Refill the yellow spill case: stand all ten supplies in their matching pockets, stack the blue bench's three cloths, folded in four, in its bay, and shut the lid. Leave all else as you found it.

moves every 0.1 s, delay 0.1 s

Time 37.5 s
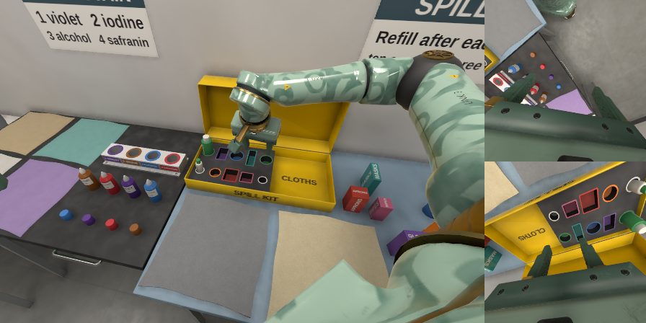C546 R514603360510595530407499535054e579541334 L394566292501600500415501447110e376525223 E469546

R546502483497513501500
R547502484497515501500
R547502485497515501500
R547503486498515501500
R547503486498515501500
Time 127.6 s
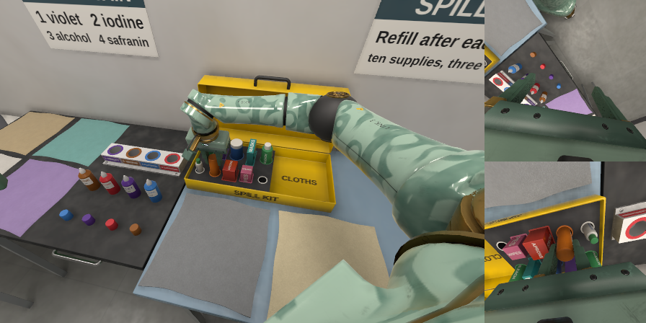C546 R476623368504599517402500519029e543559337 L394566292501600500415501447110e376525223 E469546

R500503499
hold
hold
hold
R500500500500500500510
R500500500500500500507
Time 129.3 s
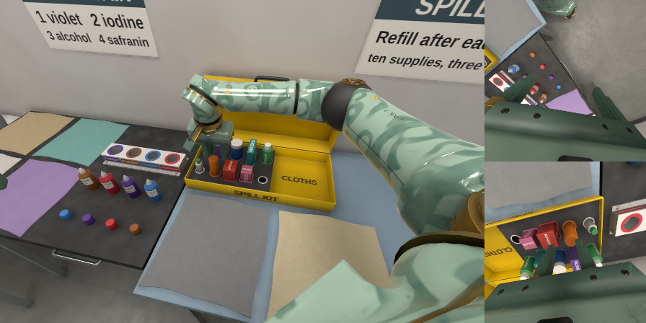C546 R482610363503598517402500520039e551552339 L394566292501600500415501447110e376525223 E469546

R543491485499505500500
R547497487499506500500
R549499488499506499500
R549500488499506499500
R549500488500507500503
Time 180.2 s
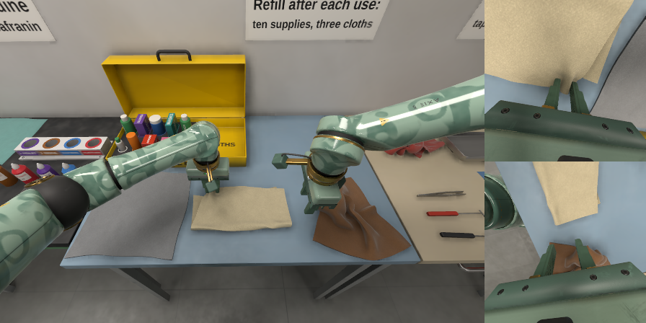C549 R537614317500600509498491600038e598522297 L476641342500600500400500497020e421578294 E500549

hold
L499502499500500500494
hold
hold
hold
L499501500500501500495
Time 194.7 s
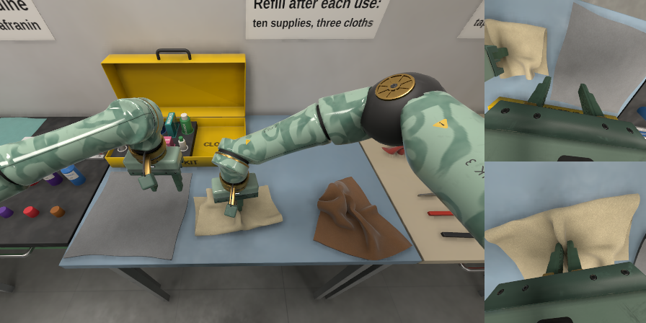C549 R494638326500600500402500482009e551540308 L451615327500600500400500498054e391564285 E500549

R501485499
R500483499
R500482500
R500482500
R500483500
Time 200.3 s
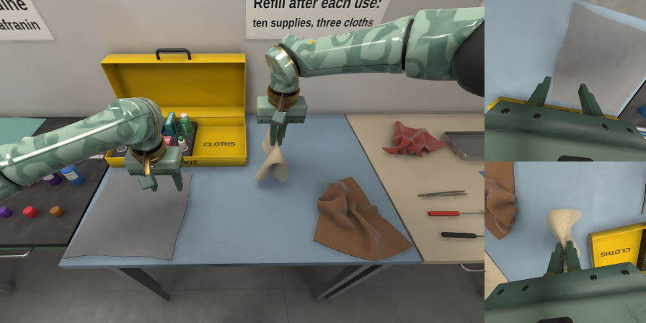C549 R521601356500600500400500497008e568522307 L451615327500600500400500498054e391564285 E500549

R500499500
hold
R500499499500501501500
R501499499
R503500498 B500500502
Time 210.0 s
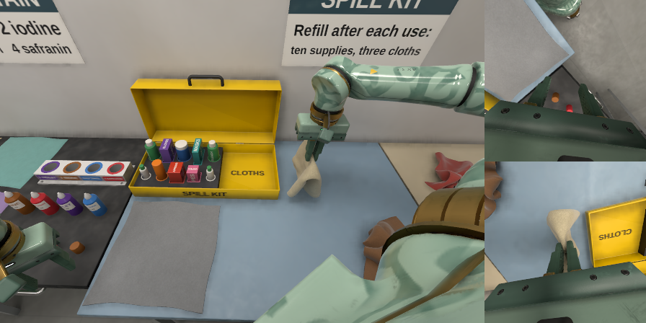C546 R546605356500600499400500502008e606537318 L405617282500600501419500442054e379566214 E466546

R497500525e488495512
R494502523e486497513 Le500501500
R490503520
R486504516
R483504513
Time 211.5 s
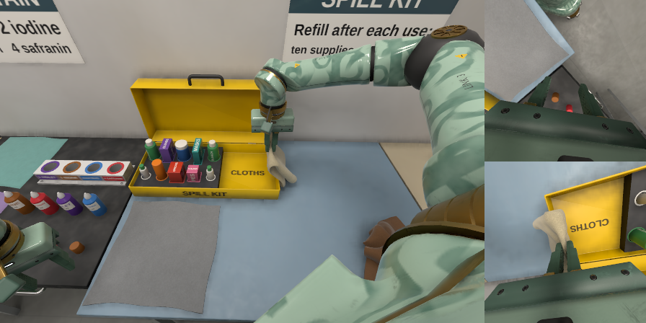C546 R517612371507600500400507502008e574533338 L405617282500600501419500442054e379566214 E466546

R479511500500500495500
R480512500500500495500
R481512500500500496500
R481513500500500496500
R482514500501500496500
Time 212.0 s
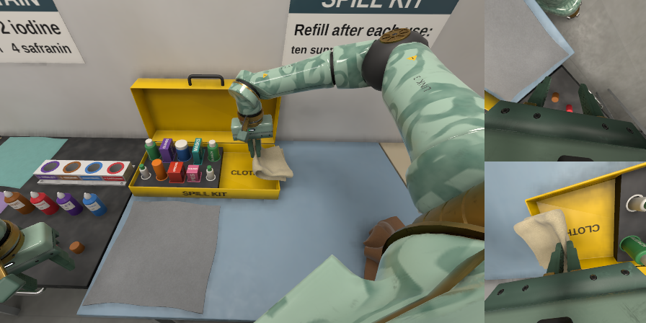C546 R507619371515599499401515502008e558535341 L405617282500600501419500442054e379566214 E466546

R483515500501500496500
R484516501500500496500
R485518500500500496500
R485519500500500497500
R486518500500500497500
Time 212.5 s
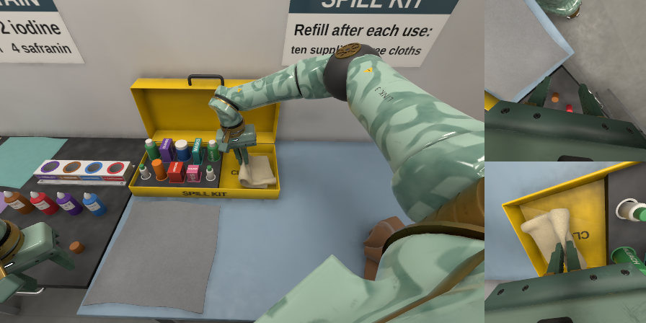C546 R497629371522597499403522502008e544541342 L405617282500600501419500442054e379566214 E466546

R487518500501500497500
R489518500501500498500
R491515500
R494511500500500499500
R497506500
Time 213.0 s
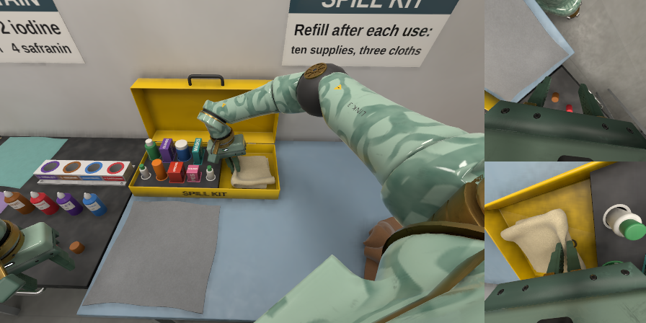C546 R493636371525597499403525502008e534548340 L405617282500600501419500442054e379566214 E466546

hold
hold
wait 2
R500500500500499500518
R499500500
hold
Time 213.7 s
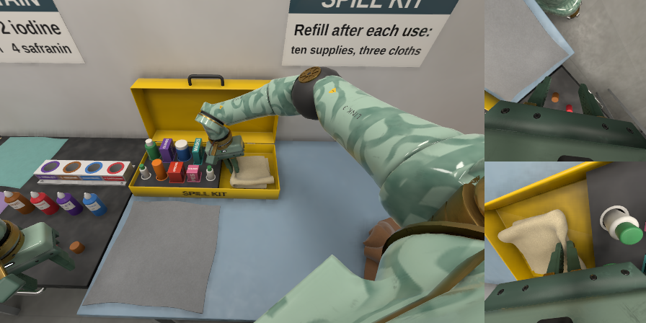C546 R492637371526597499403526501026e533549340 L405617282500600501419500442054e379566214 E466546

hold
hold
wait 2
R498491499500500502500
R495481499500501504503
R495472499501501507500
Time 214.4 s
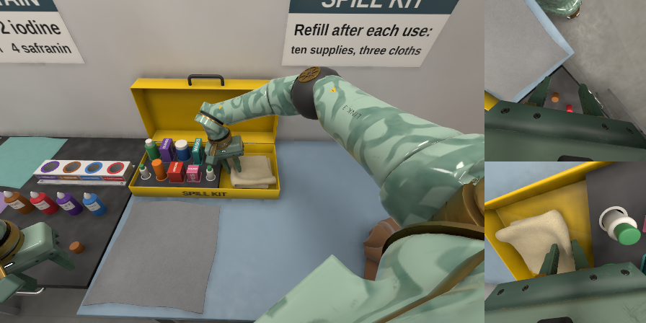C546 R491635371524597499403524501028e535546340 L405617282500600500419500442054e379566214 E466546

R497468497501500510500
R500466492500501511500
R501468486500504511506
R502474477500508507500
R502479468500512504505
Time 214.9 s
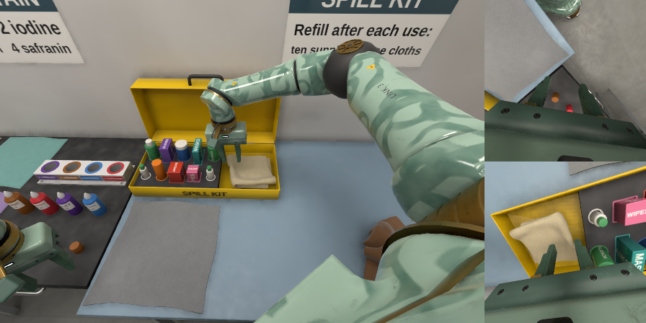C546 R490618367507600500400507506035e551536342 L405617282500600501419500442054e379566214 E466546

R503483464500513503500
R503484464500513502503
R503485467500512502500
R503487471500511501500
R502489476500509501500
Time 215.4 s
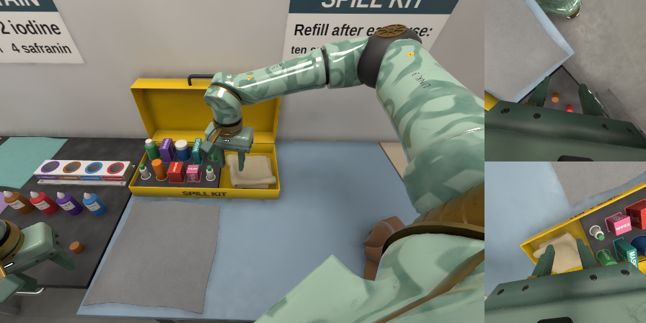C546 R491610349501600500404501528043e560533341 L405617282500600501419500442054e379566214 E466546

R502492481499507501500
R501496489499504501500
R501498496500501500503
hold
R500500500
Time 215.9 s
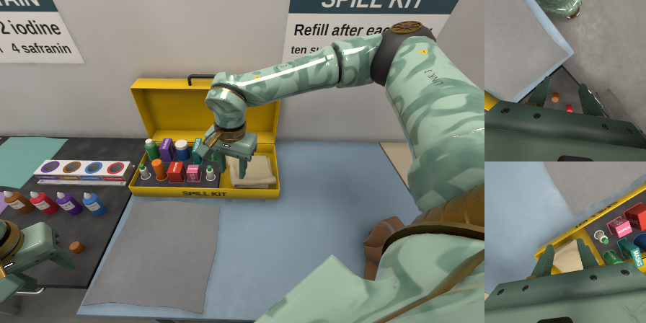C546 R492607343500600500407500536046e562532341 L405617282500600501419500442054e379566214 E466546

hold
hold
hold
B500502497
B499508490
B498517478
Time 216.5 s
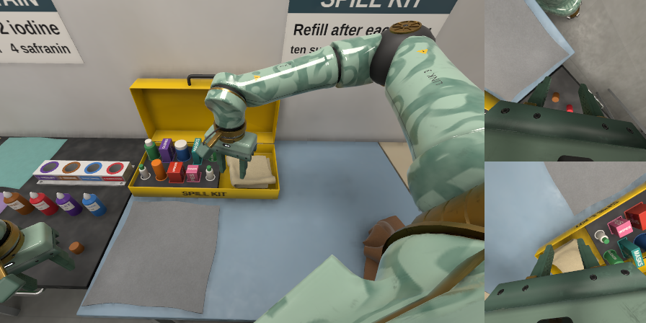C546 R492607343500600500407500536046e561532340 L405617282500600500419500442054e379566214 E466546

B498526466
B498534455
B497541446
B497546439
B497551433
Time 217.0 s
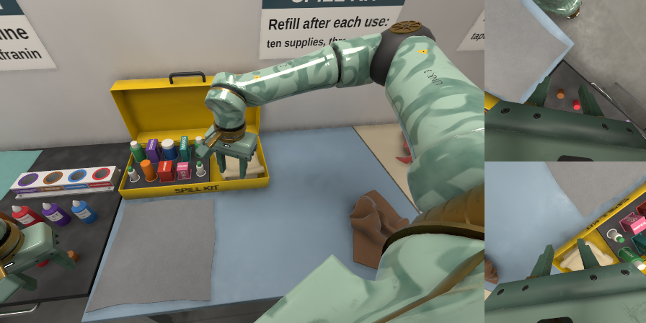C546 R492607343500600500407500536046e561532341 L405617282500600500419500442054e379566214 E466546

B497554429
B497555427
B497555427
B497553430
B497550435
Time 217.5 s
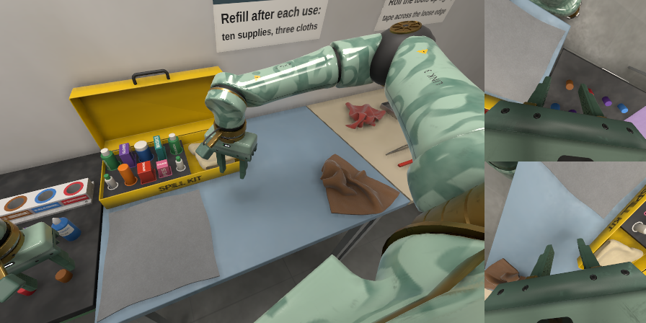C546 R492607343500600500407500536046e562532341 L405617282500600501419500442054e379566214 E466546

B497545442
B497538450
B497531459
B498522471
B499513483
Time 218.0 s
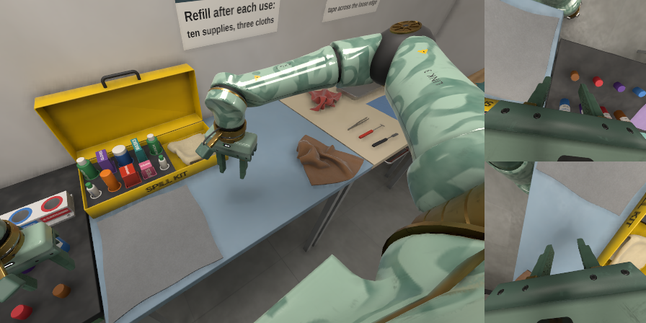C546 R492607343500600500407500536046e562532341 L405617282500600501419500442054e379566215 E466546

hold
hold
hold
hold
hold
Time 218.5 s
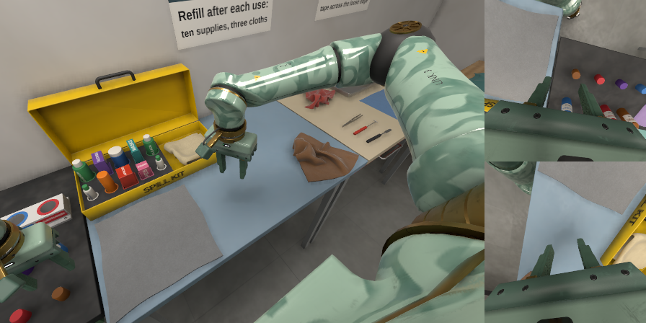C546 R492607343500600500407500536046e562532341 L405617282500600501419500442054e379566214 E466546

hold
hold
E505500
E526502
E558505
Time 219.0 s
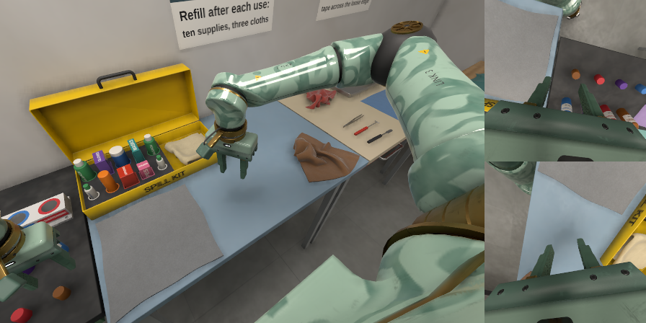C546 R495607343500600500407500538046e564532339 L406617285500600501417500444054e379566217 E467546

E590508
E608509
E606509
E583507
hold
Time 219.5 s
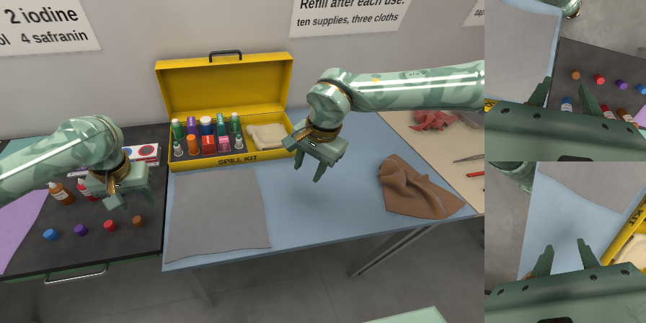C548 R549606332500600500436500577046e609531296 L443616323500600500401500490054e387565276 E495548

hold
hold
hold
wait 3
R498501501500501500500 L501500501500503500500
R496502503500502500500 L503500503500507500500
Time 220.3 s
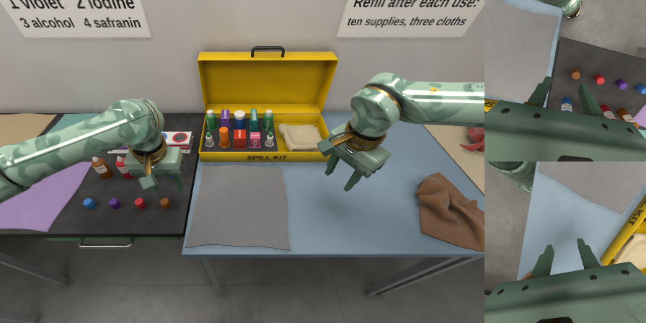C549 R557606328500600500443500582046e613531287 L451616327500600500400500498054e392565285 E500549

R493503505500502500500 L505501505500511500500
R491504506500503500500 L506501506500513500497
R490505508500504500500 L507501506500515500500
R489506509500504500500 L508501507500517500500
R489506509501505500500 L508501508500517500500
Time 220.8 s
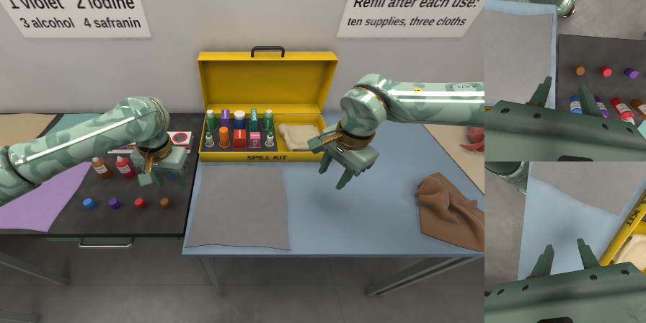C549 R553608332500600500448500585046e609533292 L454617330501600500402501521051e396567288 E500549

R489506508501505500500 L508501508500517500500
R489505508500504500500 L508501508501517501500
R489506509500504500500 L508502508501518500497
R489506509500504500500 L508502508500518500500
R489506509501505500500 L508501507500517500500
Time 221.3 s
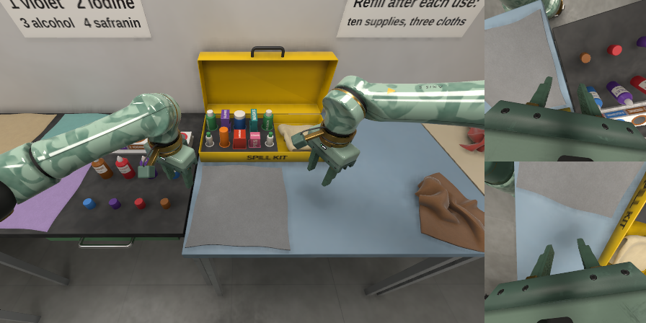C549 R547612336501600500455501589046e602535296 L458618335501600500414501551048e401568291 E500549

R489506508501505501500 L508501508501517500500
R488506508500504501500 L508501508500518500500e513507504
R488505509500504500500 L508501508500518501500
R489505509500504500500 L509501508501517500497
R489506508501505500500 L508501508501517500500
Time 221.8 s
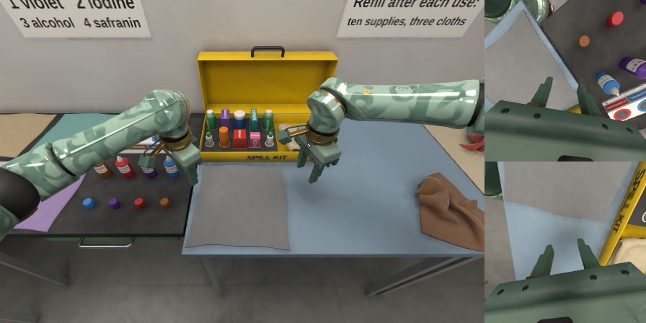C549 R541615341500600500462500593046e596538300 L462619339500600500435500576048e408571293 E500549

R489506508501505500500 L508501507500517500500
R489506509501504500500 L509501508500518500500
R489506509500504500500 L508502509500518500500
R488507510500506500500 L507503510500517500500
R488509511500508500500 L507506512501517500500
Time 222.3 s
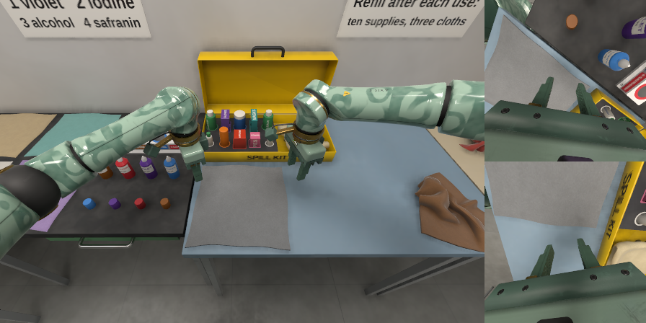C549 R535618346500600500470500595046e588542304 L467620344500600499463501593045e414572295 E500549

R488513514501511500500 L507510517501517500500
R487516516501514500500 L506514520501517500500
R488518517501514500500 L505518521501516501500
R490520516500513500500 L504520520501514500500
R492520514500511500500 L503520517501511500500
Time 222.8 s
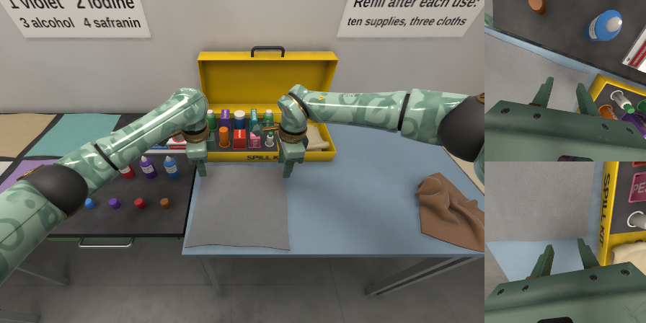C549 R529627354500600500492500600046e576549306 L470627353500600499492501600045e425574297 E500549

R494520511501508500500 L502519513501508500500
R496519507 L502519509501504500500
R499518503501502500500 L501517505
R500511501 L500511501
hold
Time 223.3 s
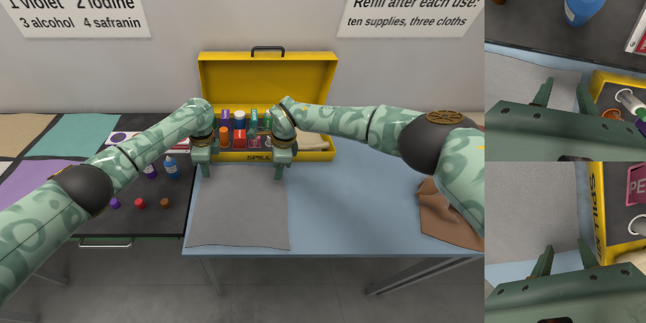C549 R527637358500600500502500600046e570556306 L471637358500600499502501600045e432576297 E500549

hold
hold
R500502499 L500503500
R500506499 L500506500
R500508499 L500507500
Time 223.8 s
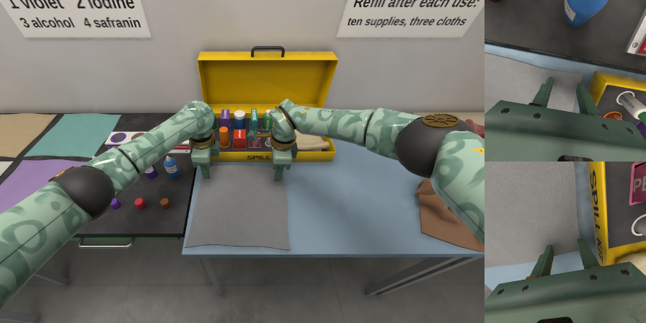C549 R527638358500600500502500600046e569556306 L470639358500600500502500600045e432576297 E500549

R500507499 L500506500
L500504499
R500502498500500500497 L500502499500500500497
L500501500500500500496
hold
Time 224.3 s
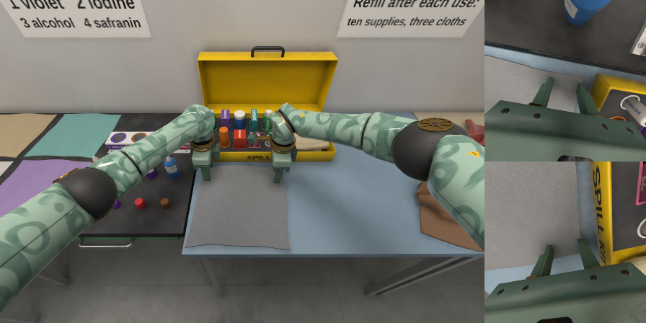C549 R527640358500600500502500600043e569557306 L470641358500600500502500600041e433577297 E500549

L500501500500500500503
hold
hold
R500502499500500500496 L500501500500500500495
hold
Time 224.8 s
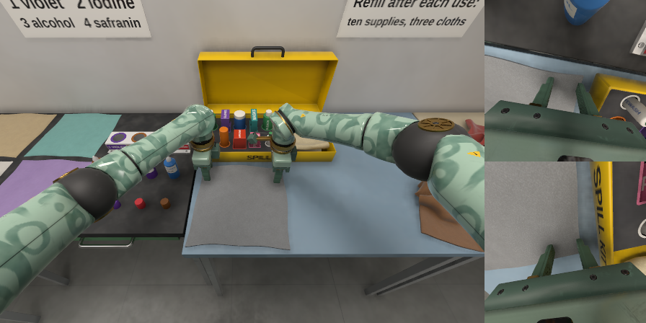C549 R527640358500600500502500600040e569557306 L471641358500600500502500600040e433577297 E500549

hold
hold
R500502500500500500494 L500501499500500500494
hold
hold
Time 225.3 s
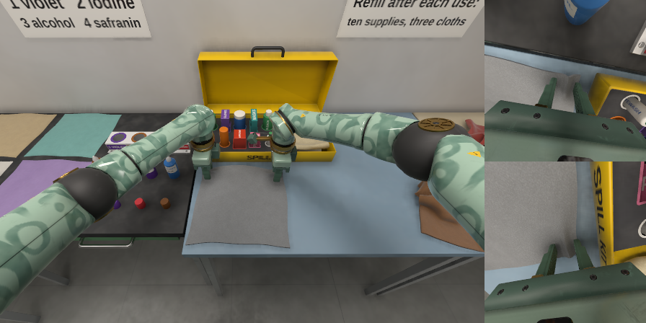C549 R526640358500600501503499600033e569557306 L471641358500600500502500600033e433577297 E500549

R500502500500499500495 L499501500500500500496
hold
hold
R500502499500500500495 L500501500500500500494
hold
